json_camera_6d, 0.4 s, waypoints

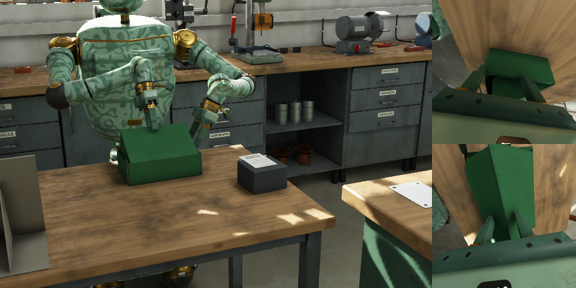R -215 -54 1752, 19 98 -9, 34 -15 -93, 44. L -80 -12 1796, -45 89 11, 32 28 -91, 74. Base. Camera 644, -2 -95 -32
{"right": {"position": [-0.215, -0.054, 1.752], "rotation": [0.922, -0.149, 0.358, 0.336, -0.155, -0.929], "gripper": 0.044}, "left": {"position": [-0.080, -0.012, 1.796], "rotation": [0.832, 0.374, 0.409, 0.321, 0.276, -0.906], "gripper": 0.074}, "base": [0.000, 0.000, 0.000]}

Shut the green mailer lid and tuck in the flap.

{"right": {"position": [-0.214, -0.054, 1.740], "rotation": [0.928, -0.137, 0.347, 0.338, -0.088, -0.937], "gripper": 0.043}, "left": {"position": [-0.079, -0.003, 1.798], "rotation": [0.836, 0.360, 0.415, 0.320, 0.295, -0.900], "gripper": 0.075}, "base": [0.000, 0.000, 0.000]}
